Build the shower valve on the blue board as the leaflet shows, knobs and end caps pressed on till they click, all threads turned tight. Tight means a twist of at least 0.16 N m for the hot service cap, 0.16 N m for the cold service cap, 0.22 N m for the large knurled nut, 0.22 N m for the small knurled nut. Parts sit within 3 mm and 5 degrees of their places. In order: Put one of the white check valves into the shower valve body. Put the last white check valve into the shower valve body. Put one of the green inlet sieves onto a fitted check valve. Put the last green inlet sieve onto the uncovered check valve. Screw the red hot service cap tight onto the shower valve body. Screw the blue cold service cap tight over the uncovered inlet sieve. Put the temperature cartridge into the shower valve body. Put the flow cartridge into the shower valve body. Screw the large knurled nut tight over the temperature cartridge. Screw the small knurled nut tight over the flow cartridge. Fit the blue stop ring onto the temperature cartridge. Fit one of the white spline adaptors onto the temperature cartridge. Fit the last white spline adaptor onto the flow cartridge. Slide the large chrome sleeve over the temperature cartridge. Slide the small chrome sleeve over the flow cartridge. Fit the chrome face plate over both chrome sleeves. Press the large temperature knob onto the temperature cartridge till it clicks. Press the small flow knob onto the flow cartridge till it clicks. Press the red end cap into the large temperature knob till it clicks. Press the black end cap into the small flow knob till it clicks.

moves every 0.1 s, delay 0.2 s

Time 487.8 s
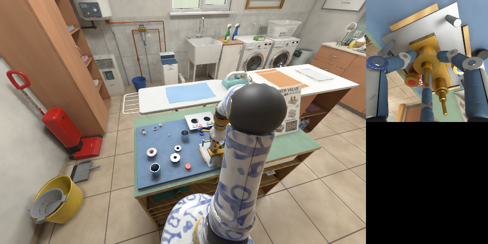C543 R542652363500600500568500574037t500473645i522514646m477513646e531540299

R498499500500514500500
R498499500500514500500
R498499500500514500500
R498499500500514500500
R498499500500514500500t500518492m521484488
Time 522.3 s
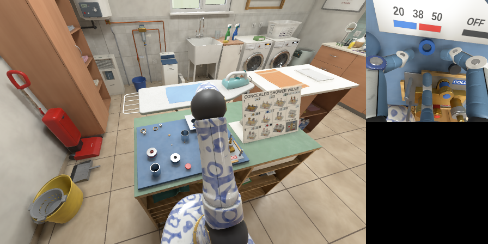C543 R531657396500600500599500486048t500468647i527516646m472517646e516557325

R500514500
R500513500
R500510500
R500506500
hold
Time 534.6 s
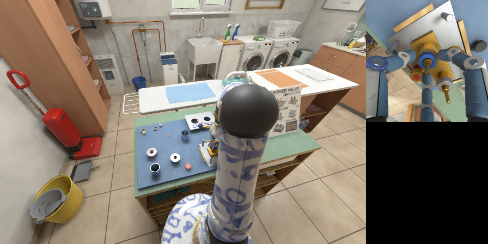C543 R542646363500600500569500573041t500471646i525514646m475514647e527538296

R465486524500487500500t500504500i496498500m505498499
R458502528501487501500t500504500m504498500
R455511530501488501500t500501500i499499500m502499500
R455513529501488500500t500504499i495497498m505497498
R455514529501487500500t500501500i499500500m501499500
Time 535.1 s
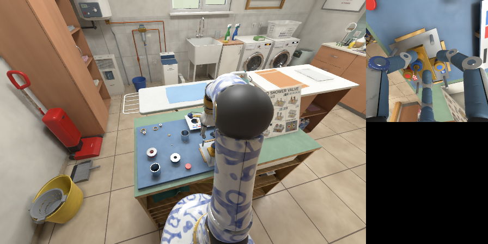C543 R527635373500600501555499583035t500475646i522513646m479512646e524539297

R455515529501487501500t500503499i495498498m505497498
R456515529501487501500t500500501i501501501m498501501
R456515530502487501500t500502499i498499499m502499499
R455515530502487501500t500499501i502501501m497502501
R456514529502487500500m498501501
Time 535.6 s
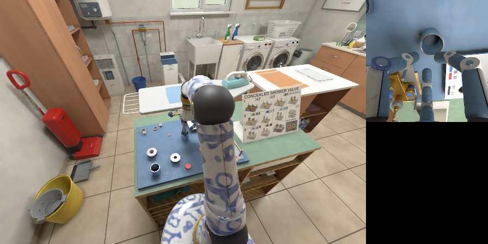C543 R502643389499600501534499594027t500477646i519511645m482510645e514548313

R455514529502487500500
R455515529502487501500
R456515530502487501500
R457514529502488500500
R464512524501490500500
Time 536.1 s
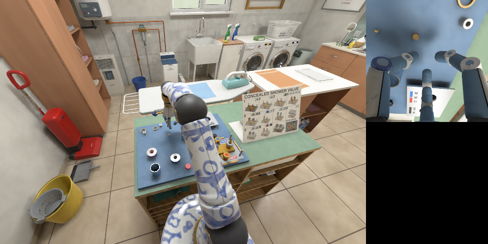C543 R478651405499600503509497600031t500476647i520512646m480511647e504565329

R474510517501492501500
R486506510
hold
hold
hold
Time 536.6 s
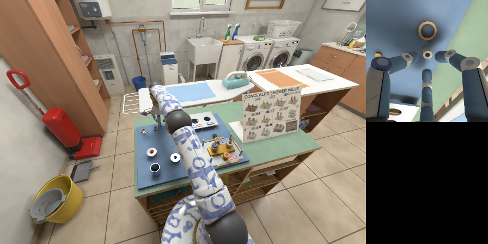C543 R461656415498600503493497600031t500476647i520512646m480511647e495588339

hold
R500505500
R500511500
R500513500500499499500
R500512500
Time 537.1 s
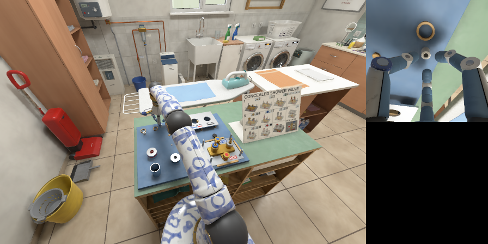C543 R461657416498600504493496600031t500476647i520512646m480511647e495588339

R500508500
R500505500
hold
hold
Rt500503500i499499500m502499500
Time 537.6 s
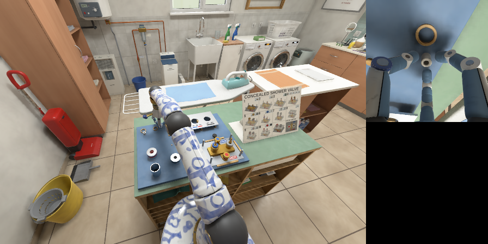C543 R461663416499600504492496600031t500476647i520512646m480511647e495589340

Rt500509500i494496500m507496500
Rt500512500i491494500m510494500
Rt500508500i490494500m510495500
Rt500506500i496498500m505497500
Rt500503498i497499498m503498498
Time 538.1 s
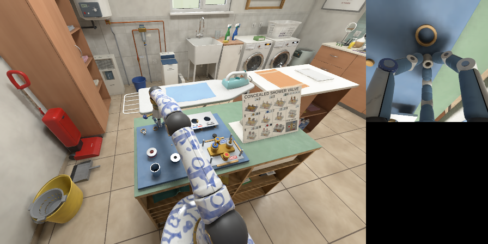C543 R461663416499600504492496600016t500485647i515508647m486508647e495589340

Rt500506496i493497495m507496495
Ri493496495m508496495
hold
Rt500505498i494496497
hold
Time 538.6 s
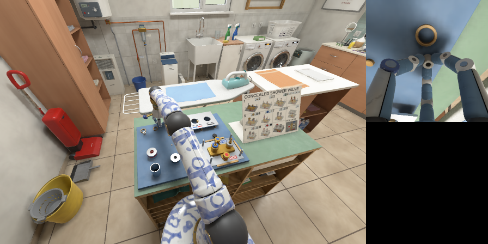C543 R461663416499600504492496600013t500487646i514508646m487507647e495589340

hold
R504489497500501500500
R510479493500503500500
R524477485500506500500
R537480477500507500500
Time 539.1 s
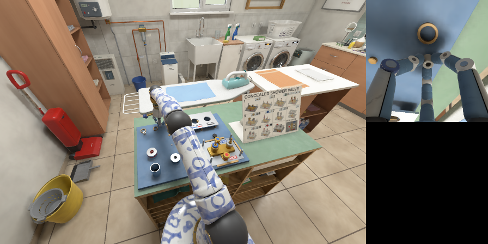C543 R462660415499600504493496600014t500487646i514508646m487507647e495587339

R542483473500508500500
R543485472499509500500
R543486472499508500500
R544485472499508500500
R543485473499509500500
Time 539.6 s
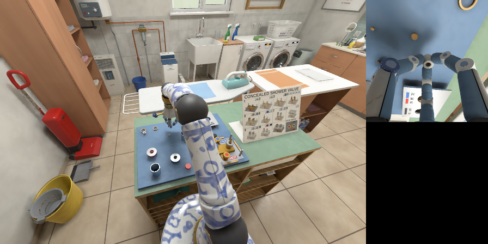C543 R483650402499600505508495600014t500487646i514508646m487507647e505562327

R544486473499509499500
R544486473499508499500
R543486472499508500500
R543486473499509500500
R543486473499509499500
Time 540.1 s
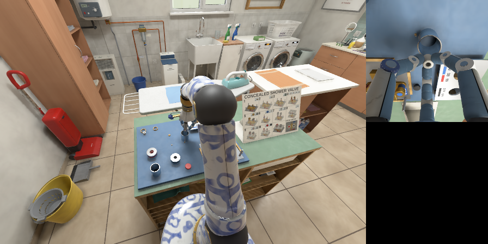C543 R507642386499600505524495597013t500487646i514508646m487507647e516547311

R544486472499508499500
R544486472499508500500
R543487473499509500500
R542489474499508499500
R533495480499506499500
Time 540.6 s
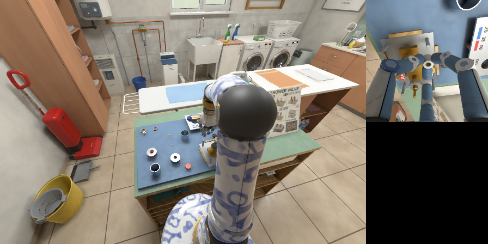C543 R531635371499600506540495592013t500487646i514508646m487507647e525538295

R524501486499505500500
R513502493
R504500498499501499500
hold
hold
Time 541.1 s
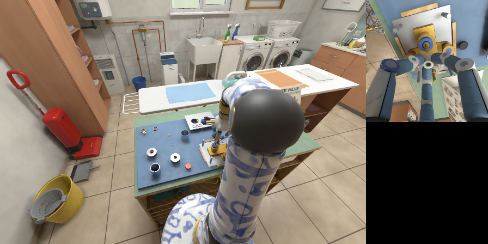C543 R544633363500600505548496588013t500487646i514508646m487507647e529536287

R496506500500500497500
R492510499501500496500
R494507500501500497500
hold
R500500500
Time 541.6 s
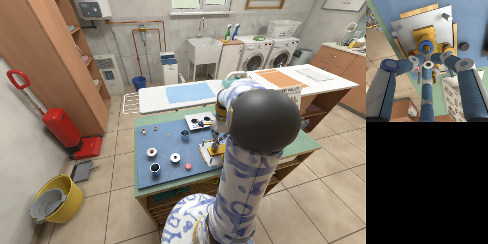C543 R542636362504600505548493588013t500487646i514508646m487507647e528536288

hold
R500500500
R500502500
R500504500
R500505500
R500505500500500501500
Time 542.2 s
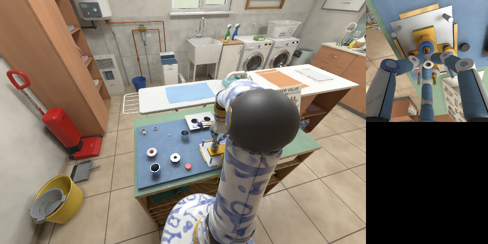C543 R542637363505600505548493588013t500487646i514508646m487507647e528536288

R500505500
R499505500
R499504500
R500504500t500504499i494498498m506498497
R500505500t500504498i493497497m507497496
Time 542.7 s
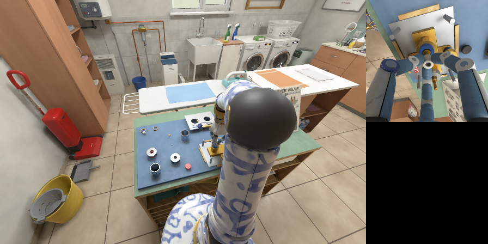C543 R542640363504600505548493588013t500487646i514508646m487507647e528536289

R499505500t500503499i495498498m505498498
R499505500
R500505500t500502499i496498498m504498498
Rt500501499i499499499m502499499
Rt500499500i501500500m500500499
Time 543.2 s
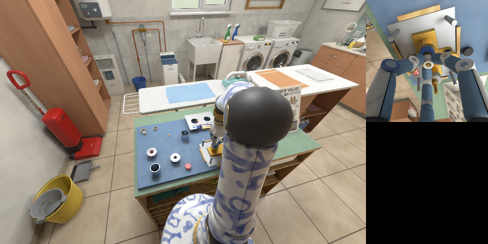C543 R542643363504600506548493588014t500487647i514509646m487508647e528537291

R500500500t500499500m499501500
Rt500498500i502501500m499501500
Rt500497500i502501500m498501500
Rt500494500i505503500m496503500
Ri503502500
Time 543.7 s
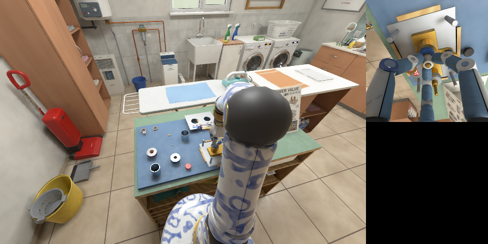C543 R542643363504600505548493588018t500485647i516509646m485508647e528537291

Rt500496500i502501500m497502500
hold
hold
hold
R499487500500499500500t500498500i501501500m498501500
R494476502500497500500
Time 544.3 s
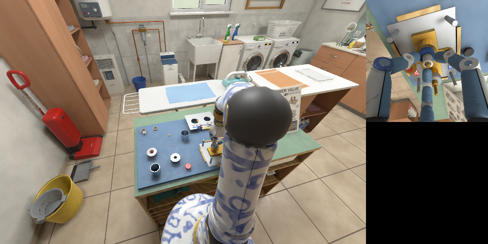C543 R542643363504600506548493588028t500479647i519511646m481511647e528537291

R477480508500493500500
R460491514499490500500i501500500
R453501517498488500500
R451508517499488500500
R451511517499488500500
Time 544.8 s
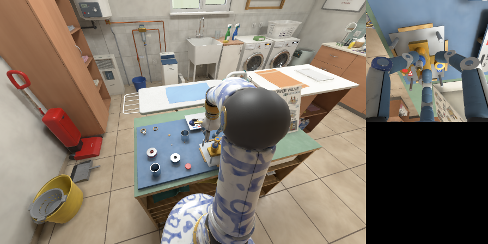C543 R529635367504600505536494593031t500477647i520512646m479512647e526536289

R451511516499487500500
R451511516500487501500
R452510517500488501500
R452511517499488501500
R451511517499488501500
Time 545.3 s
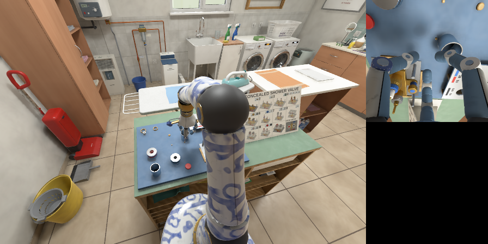C543 R502641376503600504513496599031t500477647i520512646m479512647e518541302

R451511517500487501500
R451511517500487501500
R451511517500488501500
R450512517500488501500
R451511516500488501500
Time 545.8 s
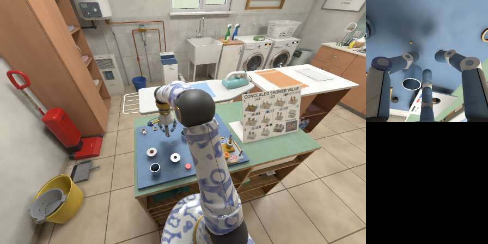C543 R471648386502600502487499599031t500477647i520512646m479512647e504554317

R451511517500487501500
R452511518500487501500
R453511517500488501500
R461509513500491501500
R472507510500493501500
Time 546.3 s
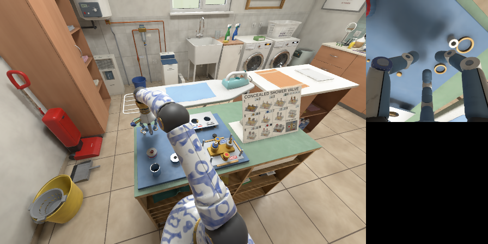C543 R447654394501600500466500594031t500477647i520512646m479512647e492570327

R486503506501496501500
hold
hold
hold
R500505500
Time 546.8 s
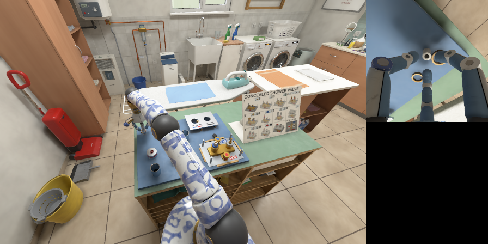C543 R436656398500600500458500591031t500477647i520512646m479512647e484586332

R501511500
R501513501
R501511500
R500508500
R500505500
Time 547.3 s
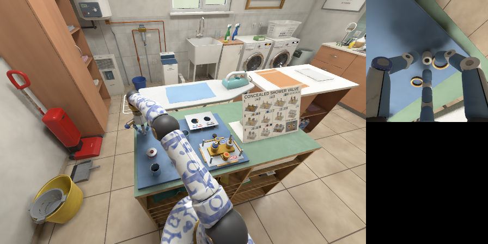C543 R437661398500600500458500591031t500477647i520512646m479512647e484586332

hold
hold
Rt500503500i498499500m503498500
Rt500509500i493496500m508495500
Rt500512500i490494500m511494500
Rt500508500i490494500m510494500
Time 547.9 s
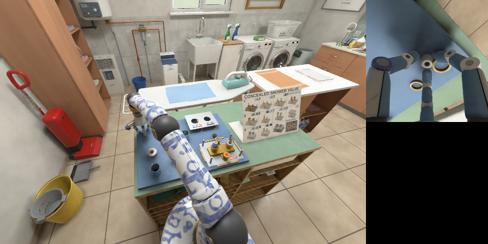C543 R437663398500600501458500591030t500477647i520512646m480512647e484587333

Rt500504498i495497498m505497497
Rt500505497i494496496m507496495
Ri494497495
hold
Rm506497497
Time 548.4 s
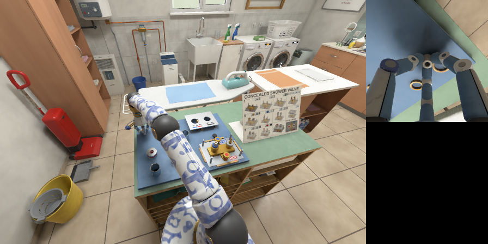C543 R437663398500600501458500591014t500486647i514507647m487507647e484587333

hold
hold
R505490499499502500500
R512480498499503500500
R527479494500506500500
